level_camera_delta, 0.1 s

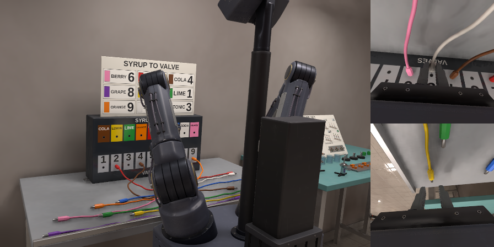R 457 415 1374, 45 85 26, -50 0 86, 29. L -112 399 1404, -27 85 45, -86 0 -51, 14. Base. Camera 475, 1 14 99, 100 -5 0

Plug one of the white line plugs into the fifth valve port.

R499499500 L499500500500500500486 B500500500
